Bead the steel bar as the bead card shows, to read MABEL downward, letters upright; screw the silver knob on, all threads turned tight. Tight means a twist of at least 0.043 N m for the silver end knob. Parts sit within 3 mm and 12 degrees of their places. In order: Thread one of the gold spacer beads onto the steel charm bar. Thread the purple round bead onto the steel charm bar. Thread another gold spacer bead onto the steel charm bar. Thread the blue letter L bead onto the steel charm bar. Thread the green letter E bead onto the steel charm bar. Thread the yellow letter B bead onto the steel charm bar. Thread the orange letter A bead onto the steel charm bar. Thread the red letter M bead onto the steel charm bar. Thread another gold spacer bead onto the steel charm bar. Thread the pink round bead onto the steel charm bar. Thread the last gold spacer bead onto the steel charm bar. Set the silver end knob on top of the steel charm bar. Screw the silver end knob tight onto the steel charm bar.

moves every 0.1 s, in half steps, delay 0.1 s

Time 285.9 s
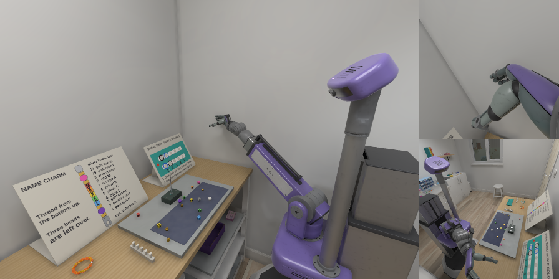C517 R505570572412520543536469588093t515490622i521603619m504605623r487605619l472601598e553585509

hold
Rm500499500
Ri498500500m500485501r500493502l500498501
Ri496500500m500461494r500464501l501481507
Ri495500500m501442477r501442485l504457503
Rm502448466r503438464l509439482
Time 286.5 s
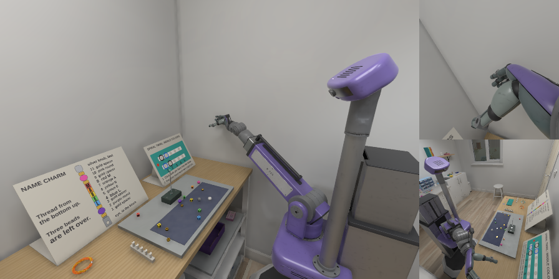C517 R505570572412520543536469588086t515490622i519603619m504579622r487584623l472591603e553585509

Rm502469470r504460461l509451468
Ri499500500r503483471
Rm501497493l503492483
Rl502498494
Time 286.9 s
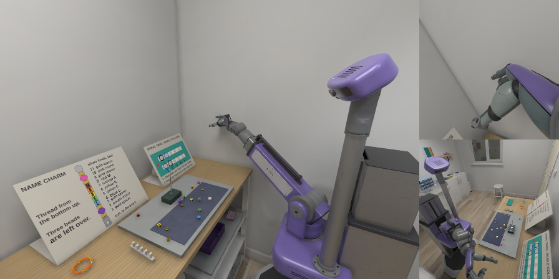C517 R505570572412520543536469588065t515490622i516603619m506537589r491532582l480534575e553585509

R500496500
R500492500r500500498l501500498e500492500
R502484501l501500499e500484500
R502476501r500500499e502476501
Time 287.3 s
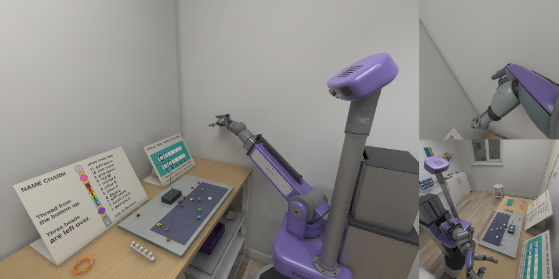C517 R505569572412520543536469588065t515490622i516603619m506537587r491532579l481532571e553584509

R502466501e500468500
R501460498e500462500
R501452498e500454500
R502444501e500446500
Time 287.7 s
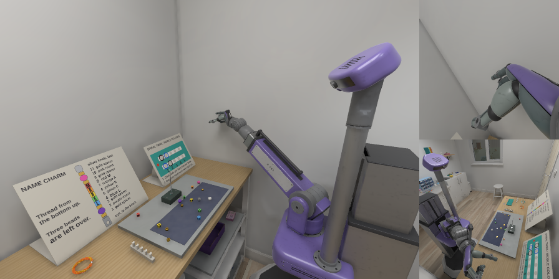C517 R505563572412520543536469588065t515490622i516603619m506537587r491532578l482532571e553579509

R502448501e499448502
R502446501e500448500
R500454500e500454500
R500454500e498454499
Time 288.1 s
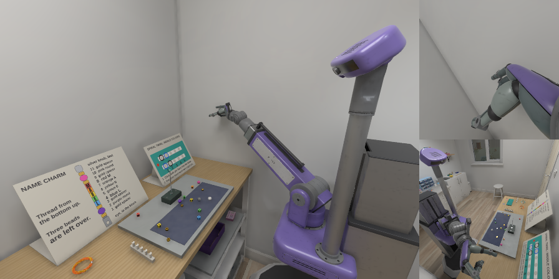C517 R505554572412520543536469588065t515490622i516603619m506537587r491532578l482532571e553569509

R500452500e500452500
R503448499e500450500
R502446501e500448500
R502454501e500454500
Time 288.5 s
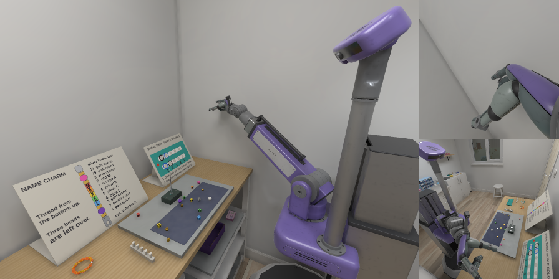C517 R505543572412520543536469588065t515490622i516603619m506537587r491532578l482532571e553559509

R500452500e498452499
R501450498e500452500
R503446499e500448500
R502448501e500448500
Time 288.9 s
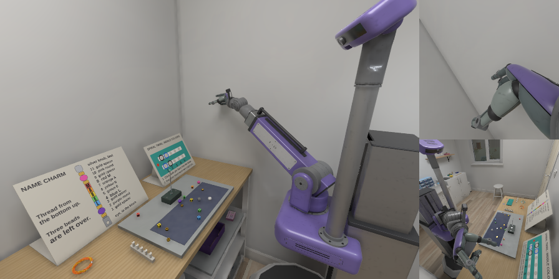C517 R505534572412520543536469588065t515490622i516603619m506537587r491532578l482532571e553550509

R502450501e500450500
R500450500e500450500
R502448501e500450500
R502452501e497454501
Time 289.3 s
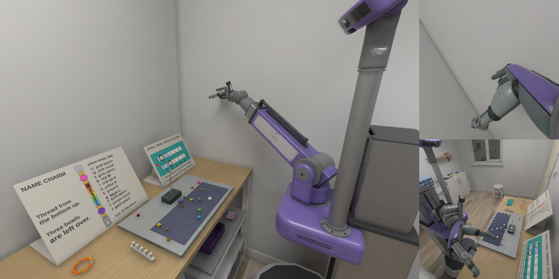C517 R505524572412520543536469588065t515490622i516603619m506537587r491532578l482532571e553540509

R502454501e500454500
R501452498e500452500
R500448500e498448499
R500450500e500450500
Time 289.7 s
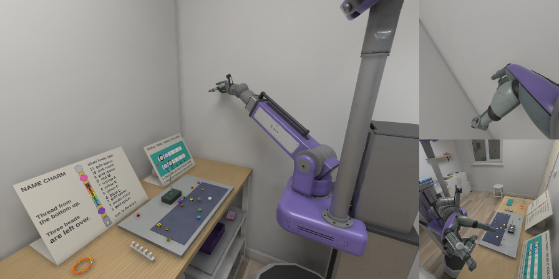C517 R505515572412520543536469588065t515490622i516603619m506537587r491532578l482532571e553531509

R502450501e501452503
R503450499e500452500
R503448499e500448500
R502448501e500448500
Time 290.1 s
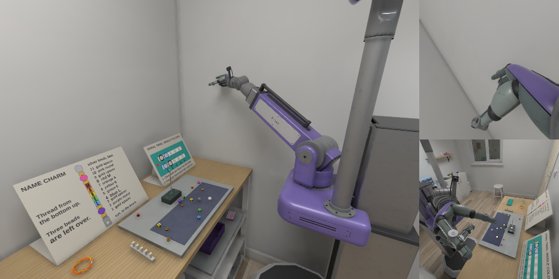C517 R505505572412520543536469588065t515490622i516603619m506537587r491532578l482532571e553521509

R502448501e500448500
R502446501e500448500
R500452500e499454502
R500454500e499456502
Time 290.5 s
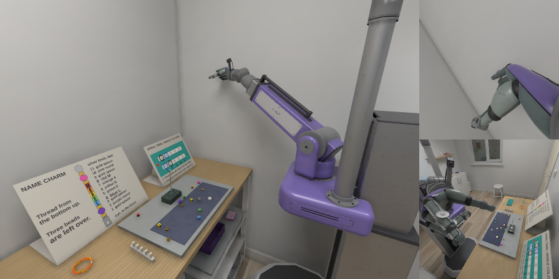C517 R505496572412520543536469588065t515490622i516603619m506537587r491532578l482532571e553511509

R500456500e500456500
R503458499e501458498
R503466499e501466498
R502474501e500474500
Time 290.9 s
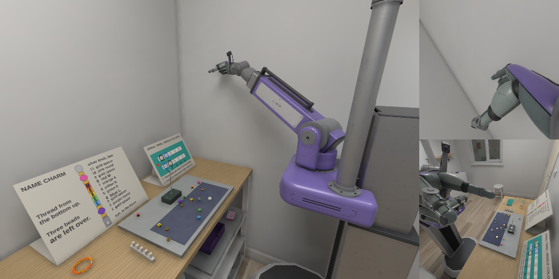C517 R505488572412520543536469588065t515490622i516603619m506537587r491532578l482532571e553503509

R502484501
R502490501
hold
hold
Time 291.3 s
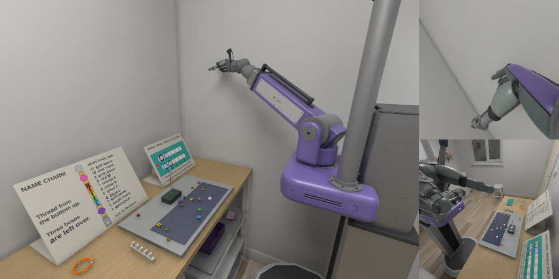C517 R505485572412520543536469588065t515490622i516603619m506537587r491532578l482532571e553500509

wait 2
R492506493498498499500t500504500i500497501
R481518487494498500500t500507500i500494502
R467532478490496499500t500510500i500491503
R459544473486494497500t500511500i499490503
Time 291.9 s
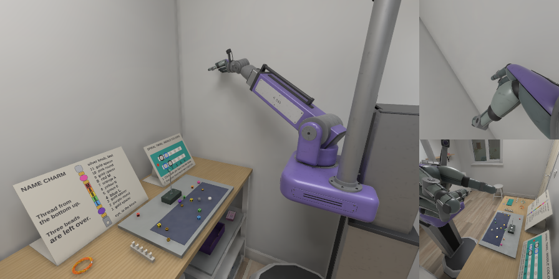C517 R503487570412521542535470589060t515494622i516601619m506537587r491532578l482532571e552500509

R448558461482492496500t500510496i499490497
R440568454479492495500t500511489i499489491
R435574444477492494500t500510487i501489485
R434578439477492494500t501509488i502490486
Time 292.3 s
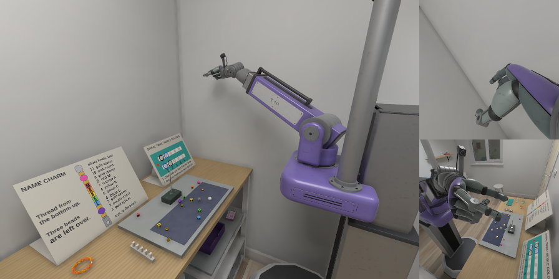C517 R493498564410527536531480593040t515507618i515587619m506537587r491532578l482532571e546505504

R436580435477492492500t501509493i502490492
R439578432477494492500t501509495i501490497
R441576431478494490500t501510497i501490499
R445578428478494490500t501511498i501494500
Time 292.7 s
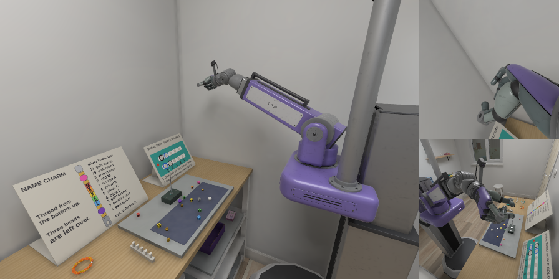C517 R480513551410535527526493596021t516519606i517574606m506537587r491532578l482532571e537511496

R448578425479494488500t501506499i501495499
R452578424479496488500t500501500i500497500
R455576423481496489500t500499500
R456578419481496487500t500501500
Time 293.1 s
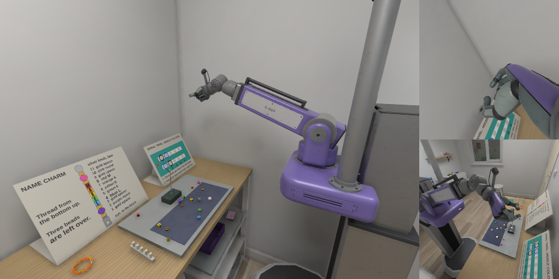C517 R470529537412544519523504597009t517528604i518567605m507536587r491532578l482532571e529517487

R459578416482496485500t500500499i500499499
R461576417484498486500t500503499i501496498m500499499r500499498l501500499
R466576416484498486500t500501500i500499500m499500500r500500499l501500500
R466576414484498484500t500501500i500499500
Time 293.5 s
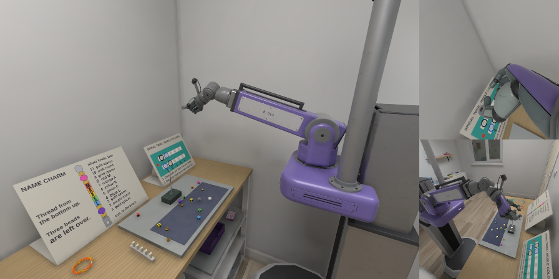C517 R462545520416553513523513596008t517528604i518565605m507536587r491531578l482532571e521524477

R469576411487498483500t500501501i499502501m500500501
R472576410489498483500t500501500i500501500
R476574409489498483500
R481574409489500482500
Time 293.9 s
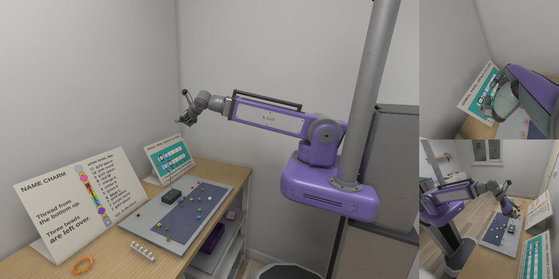C517 R455560503422562508524519595006t517530604i518565605m506536587r492532578l482532570e514531465

R481574407491500482500
R485574408492500480500
R488574405494500481500
R490572406496500482500
